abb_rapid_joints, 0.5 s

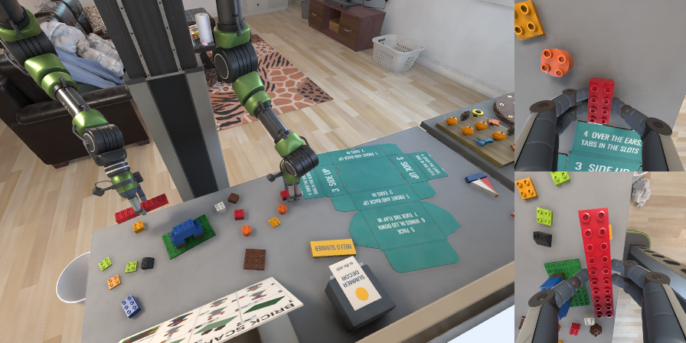R joints -28 -43 108 -25 -28 -144, 205 -180 116, 0 -1 -100, -98 -19 0, 26, tips 0 -22 145, 12 21 146, -12 21 146. L joints 21 -10 71 -15 -98 -20, 244 314 20, 1 0 -100, -100 3 -1, 26, tips 0 21 144, 12 -22 146, -12 -22 146. Torso joints 837. Base. Camera 757 78 735, -67 16 -73, 29 95 -6
T_ROB_R: MoveAbsJ [-28.4,-43.5,107.9,-25.0,-28.1,-144.3], vmax, fine, tool0;
T_ROB_R: g_MoveTo 26.3;
T_ROB_R: Set_thumb [0.0,-22.1,145.0];
T_ROB_R: Set_index [11.5,21.3,146.2];
T_ROB_R: Set_middle [-11.5,21.3,146.1];
T_ROB_L: MoveAbsJ [21.5,-10.3,70.9,-14.6,-97.7,-20.2], vmax, fine, tool0;
T_ROB_L: g_MoveTo 25.8;
T_ROB_L: Set_thumb [0.0,21.2,144.4];
T_ROB_L: Set_index [11.5,-21.7,146.1];
T_ROB_L: Set_middle [-11.5,-21.5,146.4];
Set_torso [837.5];
Set_base [0.0,0.0,0.0];

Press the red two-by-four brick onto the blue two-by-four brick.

T_ROB_R: g_MoveTo 11.2;
T_ROB_R: Set_thumb [0.0,-7.2,140.0];
T_ROB_R: Set_index [11.5,9.7,142.8];
T_ROB_R: Set_middle [-11.5,9.9,142.2];
T_ROB_L: MoveAbsJ [2.1,-15.8,83.5,-16.4,-104.4,-23.6], vmax, fine, tool0;
T_ROB_L: g_MoveTo 11.2;
T_ROB_L: Set_thumb [0.0,5.8,139.0];
T_ROB_L: Set_index [11.5,-8.2,141.8];
T_ROB_L: Set_middle [-11.5,-8.1,141.9];
Set_base [0.0,0.1,0.0];
